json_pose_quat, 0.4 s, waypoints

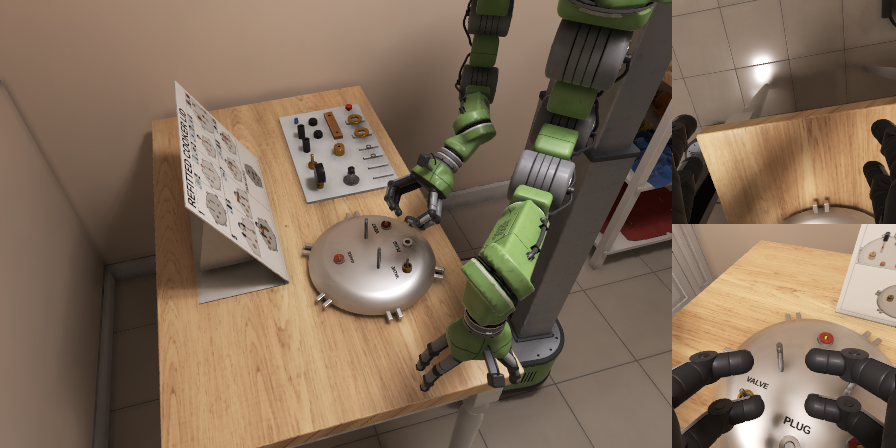R 378 174 928, 73 42 -55, 50 -87 0, 34, tips 18 -27 131, 18 22 131, -18 22 131, -18 -22 131. L 356 552 938, 0 -1 -100, 100 -8 0, 126, tips 18 74 147, 18 -74 147, -18 -74 147, -18 74 147. Base. Camera 613 937 1730, -8 -69 -72, -99 15 -3
{"right": {"position": [0.378, 0.174, 0.928], "rotation": [0.123, -0.851, -0.225, -0.459], "gripper": 0.034, "thumb": [0.018, -0.027, 0.131], "index": [0.018, 0.022, 0.131], "middle": [-0.018, 0.022, 0.131], "ring": [-0.018, -0.022, 0.131]}, "left": {"position": [0.356, 0.552, 0.938], "rotation": [0.002, 0.736, 0.677, -0.003], "gripper": 0.126, "thumb": [0.018, 0.074, 0.147], "index": [0.018, -0.074, 0.147], "middle": [-0.018, -0.074, 0.147], "ring": [-0.018, 0.074, 0.147]}, "base": [0.000, 0.000, 0.000]}

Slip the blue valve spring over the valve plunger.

{"right": {"position": [0.413, 0.085, 0.956], "rotation": [0.064, -0.935, -0.246, -0.246], "gripper": 0.023, "thumb": [0.018, -0.021, 0.131], "index": [0.018, 0.019, 0.131], "middle": [-0.018, 0.018, 0.130], "ring": [-0.018, -0.019, 0.130]}}
